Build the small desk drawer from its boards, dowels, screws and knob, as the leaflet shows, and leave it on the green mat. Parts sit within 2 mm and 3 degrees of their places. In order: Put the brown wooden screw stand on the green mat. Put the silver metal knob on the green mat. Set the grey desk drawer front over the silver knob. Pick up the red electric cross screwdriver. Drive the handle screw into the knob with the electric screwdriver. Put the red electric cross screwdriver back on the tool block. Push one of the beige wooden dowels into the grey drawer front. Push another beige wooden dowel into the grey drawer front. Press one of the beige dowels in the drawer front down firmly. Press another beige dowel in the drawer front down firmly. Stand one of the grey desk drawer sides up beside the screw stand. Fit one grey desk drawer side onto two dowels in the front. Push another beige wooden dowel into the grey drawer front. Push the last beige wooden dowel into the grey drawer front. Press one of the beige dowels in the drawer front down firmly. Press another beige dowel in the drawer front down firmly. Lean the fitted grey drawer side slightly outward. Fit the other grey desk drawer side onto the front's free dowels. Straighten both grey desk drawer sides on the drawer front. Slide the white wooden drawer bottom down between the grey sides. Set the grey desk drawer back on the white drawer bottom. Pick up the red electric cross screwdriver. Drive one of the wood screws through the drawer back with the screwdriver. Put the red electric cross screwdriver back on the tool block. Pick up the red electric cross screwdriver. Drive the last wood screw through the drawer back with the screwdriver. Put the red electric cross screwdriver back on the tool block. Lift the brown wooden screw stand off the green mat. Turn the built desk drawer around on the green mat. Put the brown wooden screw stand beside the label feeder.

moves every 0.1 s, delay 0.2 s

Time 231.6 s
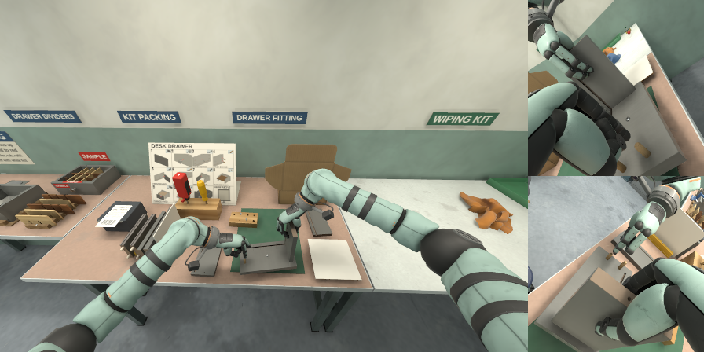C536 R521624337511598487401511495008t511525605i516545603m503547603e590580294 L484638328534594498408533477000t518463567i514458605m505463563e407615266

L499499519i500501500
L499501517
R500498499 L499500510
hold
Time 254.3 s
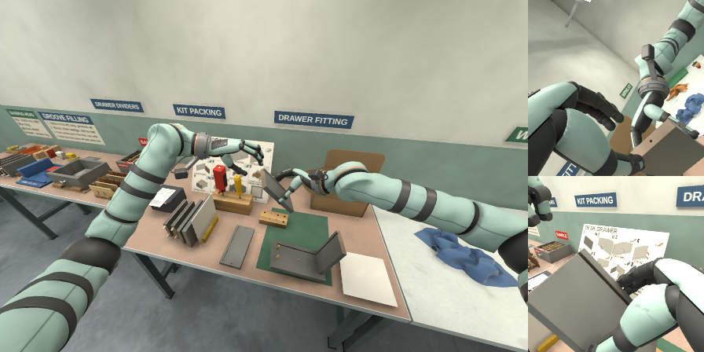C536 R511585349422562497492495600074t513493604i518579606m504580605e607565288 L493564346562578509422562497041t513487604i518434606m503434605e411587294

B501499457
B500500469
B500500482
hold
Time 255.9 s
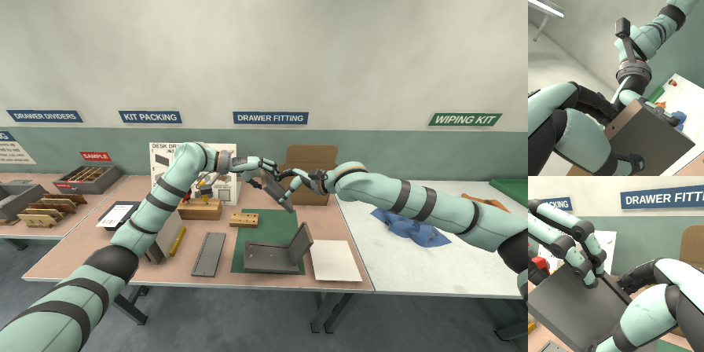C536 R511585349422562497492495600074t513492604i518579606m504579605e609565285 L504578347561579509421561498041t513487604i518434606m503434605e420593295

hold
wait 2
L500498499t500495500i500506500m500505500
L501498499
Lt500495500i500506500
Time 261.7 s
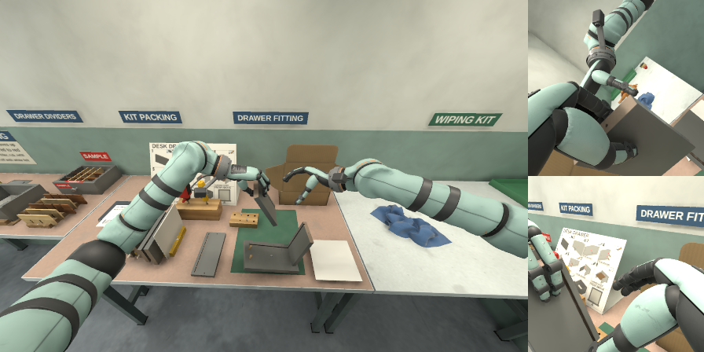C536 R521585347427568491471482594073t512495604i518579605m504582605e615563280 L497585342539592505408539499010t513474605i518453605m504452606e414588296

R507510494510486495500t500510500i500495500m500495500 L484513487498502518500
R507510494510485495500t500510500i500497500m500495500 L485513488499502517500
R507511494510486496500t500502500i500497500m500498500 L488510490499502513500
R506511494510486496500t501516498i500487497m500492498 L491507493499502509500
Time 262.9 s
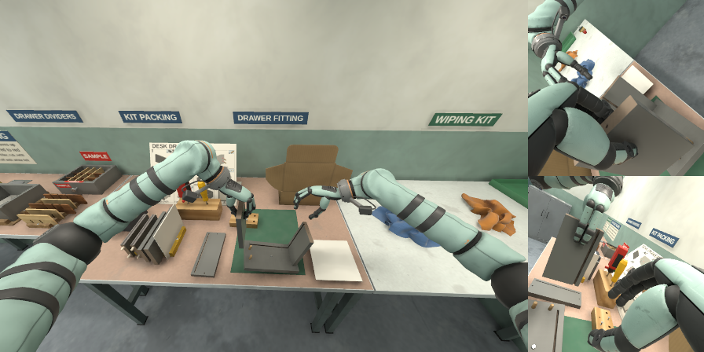C536 R531602341451586486419461542039t513514604i518566605m504566605e611582278 L485596334499600500400499504010t513474605i518453605m504452606e407577297

R507510494509486495500
R506510494510486496500
R507511494510486496500
R507511494509487495500
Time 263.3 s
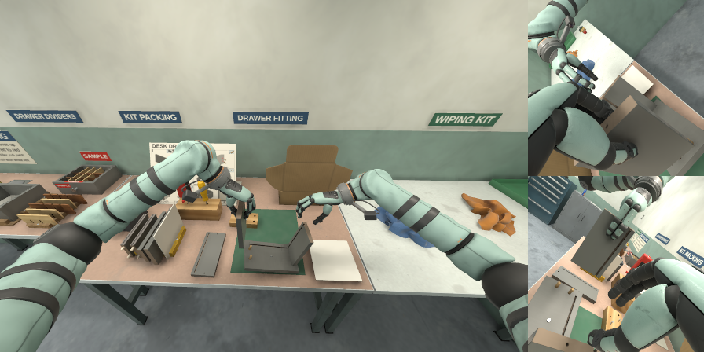C536 R535608339460591490409462518039t513513604i518566605m504565605e609584279 L485596334499600500400499504010t513474605i518453605m504452606e407577297

R505508495507490496500
R503505496506492497500
hold
R500499498
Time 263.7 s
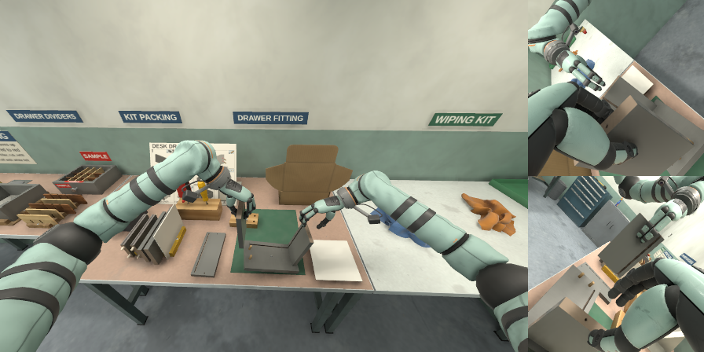C536 R538613338467594496406467495039t513513604i518566605m504565605e608585279 L485596334499600500400499504010t513474605i518453605m504452606e407577297

hold
hold
R497508499
R493519499
R489529499
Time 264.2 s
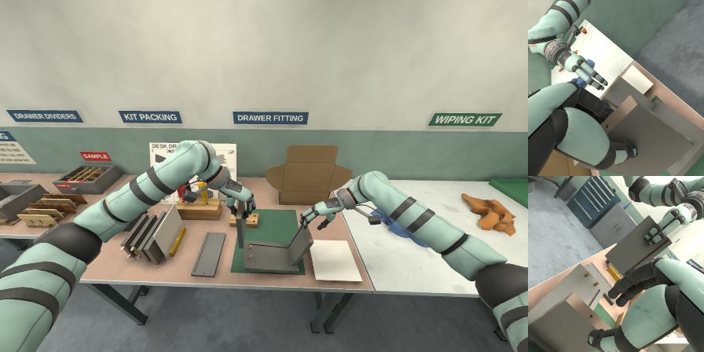C536 R538614337469595497406469491039t513513604i518566605m504565605e608585279 L485596334499600500400499504010t513474605i518453605m504452606e407577297

R488534498
R490527497
R494517498
R497507498 Lt502488496i499509496
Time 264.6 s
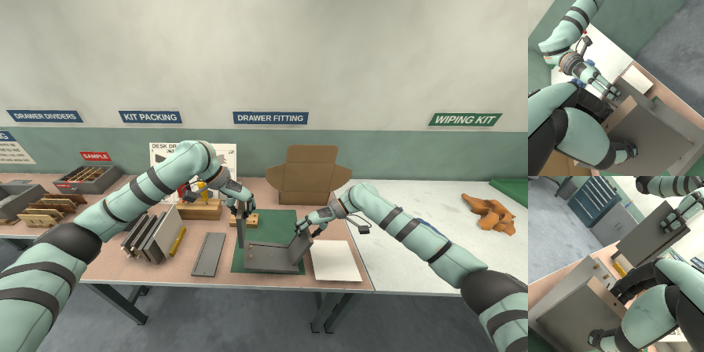C536 R534626337468595497406468491039t513513604i518566605m504565605e603592279 L485596334499600500400499504010t513474605i518453605m504452606e407577297

hold
hold
hold
Rt500503500i500497500m500497500
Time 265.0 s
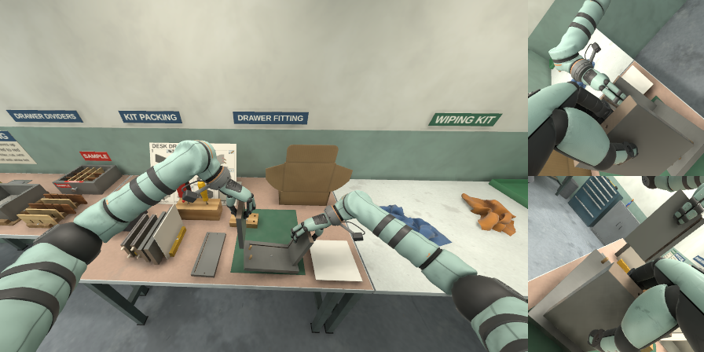C536 R533631337469595497406468491039t513513604i518566605m504565605e602594278 L485596334499600500400499504010t513475604i517453605m504452605e407577297

Rt500505500i500495500m500495500
Rt500505500i500495500
Rt500504500i500494500m500495500
Rt500504500i500494500m500495500
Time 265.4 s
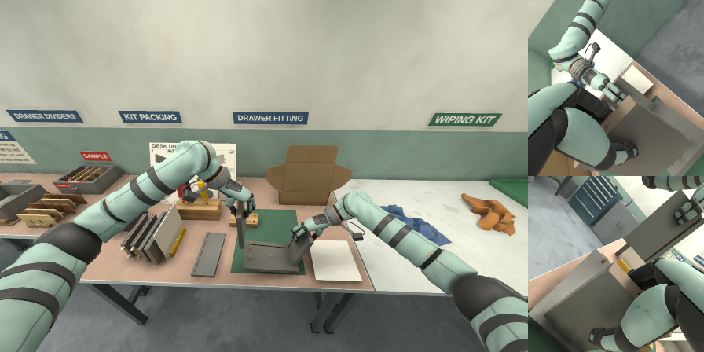C536 R533631337469595497405469491033t513516604i518562605m504562605e602594278 L485596334499600500400499504010t513475604i517453605m504453605e407577297

Rt500504500i500494500m500495500
Rt500504500i500494500m500495500
Rt500504500i500494500m500495500
Rt500504500i500494500m500495500
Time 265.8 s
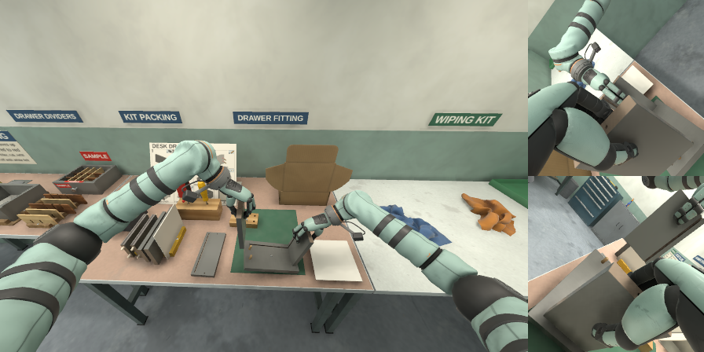C536 R533631337469595497405469491022t513521604i518555606m504556605e602594278 L485596334499600500400499504010t513475604i517453605m504453605e407577297

Rt500504500i500499500m500495500
R500499499t500504500m500495500
Rt500505500m499500500
Rt499505500m500501499
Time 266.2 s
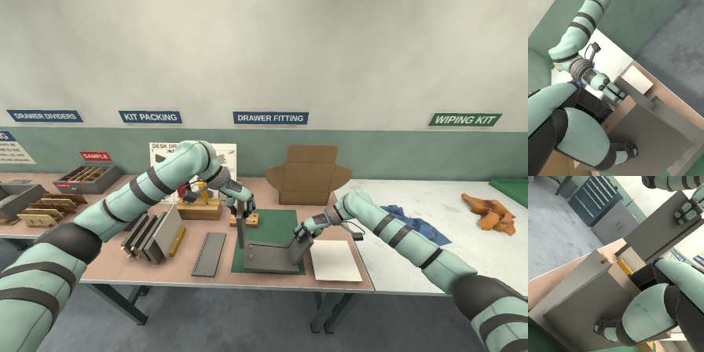C536 R533631337469595497406469491013t513525604i518552606m504551606e602594279 L485596334499600500400499504010t513475604i517453605m504453605e407577298

Rt500502499i500496499m500497499
Rt500506498i500492498m500494498
Rt501510497i499490497m500492498
Rt501511496
Rm500495498
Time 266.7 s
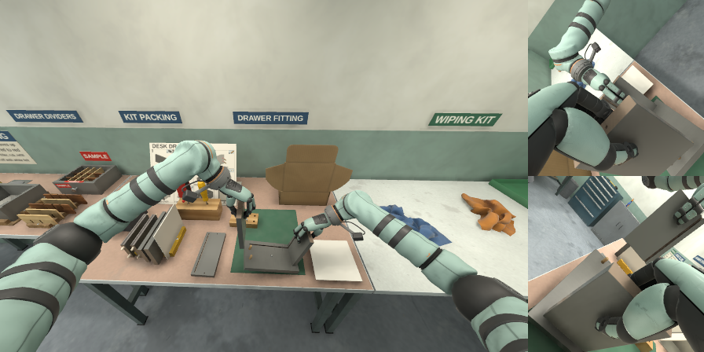C536 R533631337469595497406468491010t513528604i518551606m503551606e602594279 L485596334499600500400499504010t513475604i517453605m504453605e407577298

Ri500492497
hold
hold
hold
R498497499500500498500e500494504
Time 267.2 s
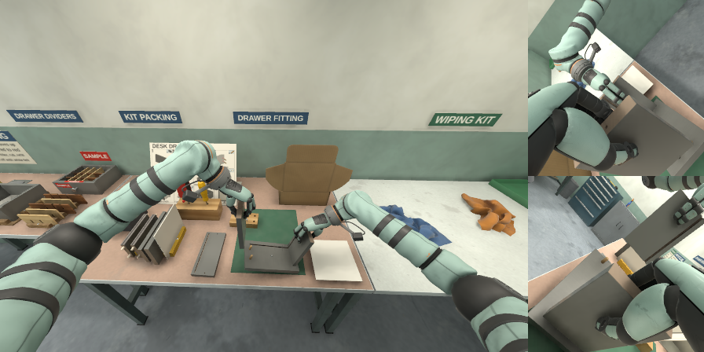C536 R533631337469595497406469491009t513528604i518550605m503550605e602594279 L485596334499600500400499504010t513475604i517453605m504453605e407577298

R495495498501500495500
R492491498501500493500
R488489497501500491500
R486489497502500489500 Lt501488497i500509497m499504498
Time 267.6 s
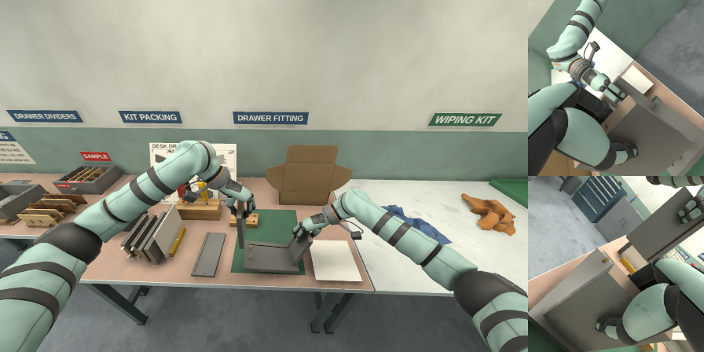C536 R531630337473596498404473491009t513527604i518549605m503550605e602592280 L485596334499600500400499504010t513475604i517453605m504453605e407577297

R486489497502500488500
R486490498501500489500
R488492498501500491500
R491493498501500493500
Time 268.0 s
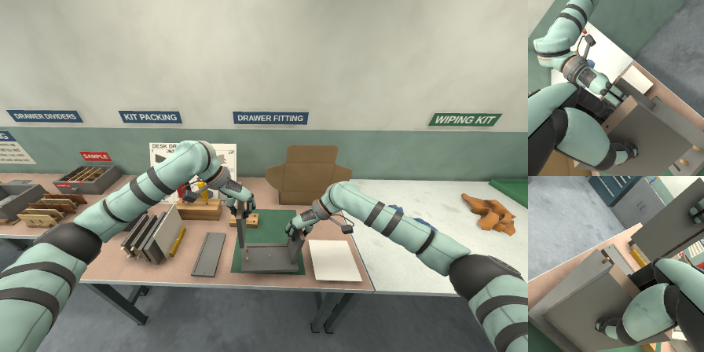C536 R526626336490599500401490490009t513527604i518549605m503549605e600587285 L485596334499600500400499504010t513475605i518453605m503453605e407577297

R494495498500500495500
R497497498
hold
R500498499
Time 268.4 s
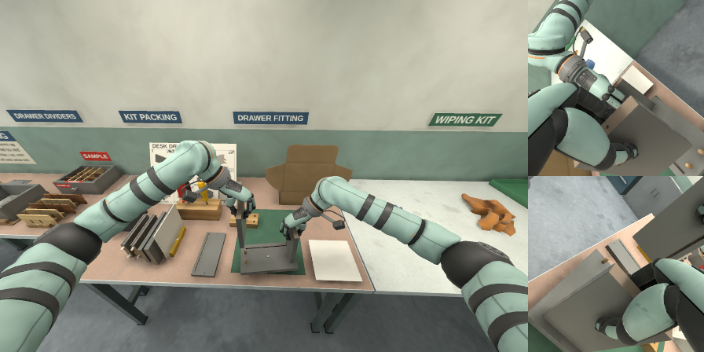C536 R523624336500600500400500490009t513527604i518549605m503549605e597582289 L485596334499600500400499504010t513475605i518453605m503453605e408577297

hold
L500500499
L500509497499498500500e502510498
L501519496498495500500e501517494
L501530495498494500500e500522490
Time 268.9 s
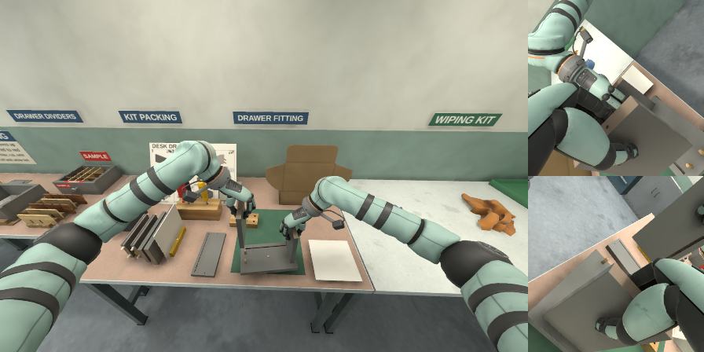C536 R523624336500600500400500490009t513527604i518549605m503549605e597582289 L485597334499600500400499504010t513475605i518453605m503453605e407578297

L500536495498493500500e500525488
L500530496t500487497m501503499
L500518498
L500507499
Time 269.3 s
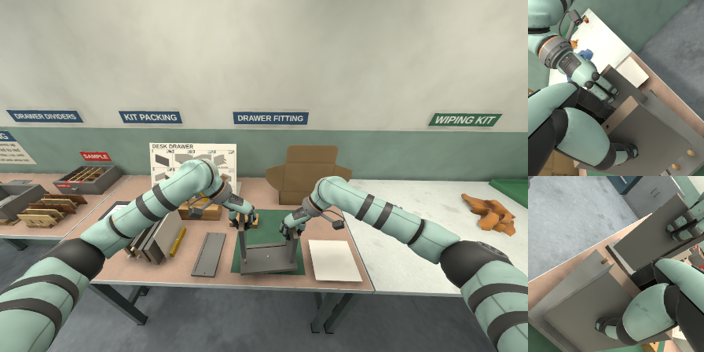C536 R523624336499600500400500490009t513527604i518549605m503549605e597582289 L485610333499600497400499495010t513475605i518453605m503453605e407587293

L500501499
hold
hold
L500498499501498500500
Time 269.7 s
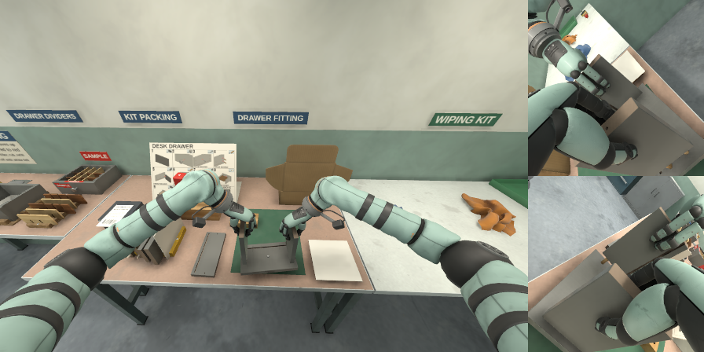C536 R523624336500600500400500490009t513527604i518549605m503549605e597582289 L485615333499600497400499494010t512475605i518453605m503452606e407590292

L500498499501496500500
L500498499501496500500
L500498498501496500500
hold
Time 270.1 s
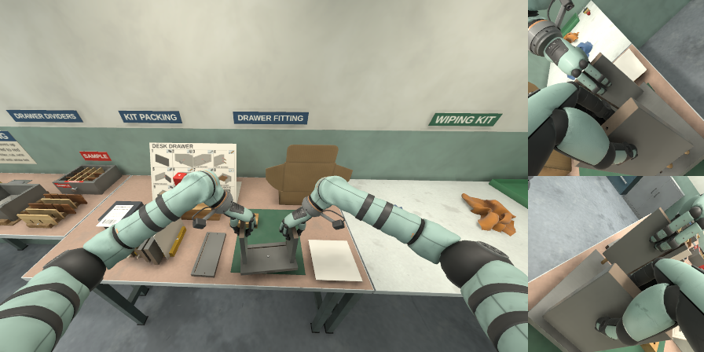C536 R523624336499600500400500490009t513527604i518549605m503549605e597582289 L485615333499600497400499491010t512475605i518453605m503452606e407590291

hold
hold
L501499500
L501500500t502488496m500504497
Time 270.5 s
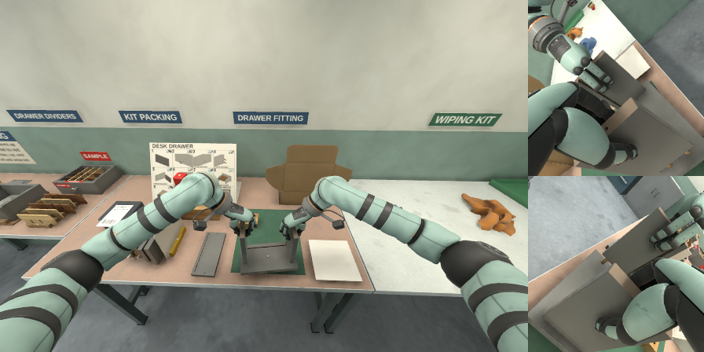C536 R523624336500600500400500490009t513527604i518549605m503549605e597582289 L485615333499600498401499487010t512475605i518453605m503452606e406590291

L500501499
L500501499
L500501499
L500501499
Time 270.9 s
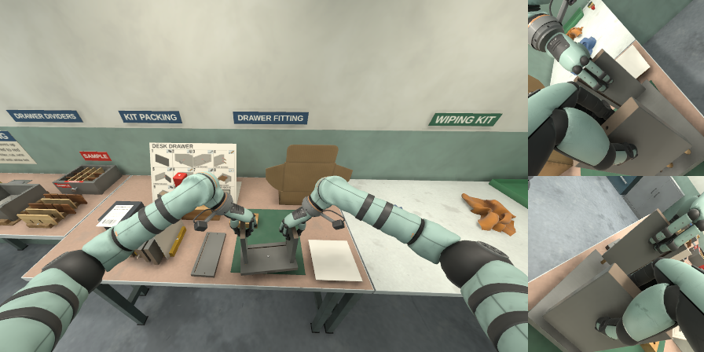C536 R523624336499600500400499490009t513527604i518549605m503550605e597582289 L486616333499600498401499487010t512475605i518453605m503452605e407591291

L500502499
L500504499
hold
hold
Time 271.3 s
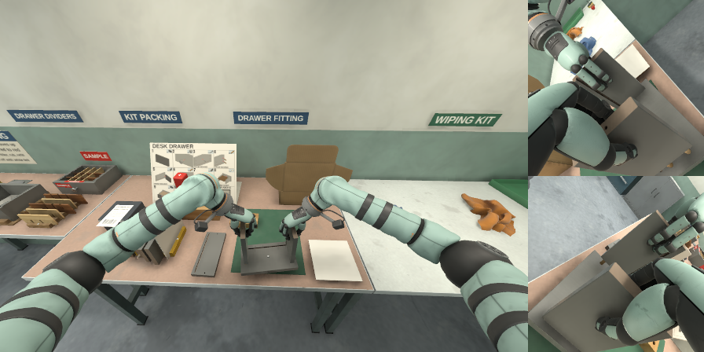C536 R523624336499600500400499490009t513528604i518549605m503550605e597582289 L486616333499600498401499487010t512475605i518454605m503453605e407591291

L500499499
L500495499m500503500
L500494499
L500493499
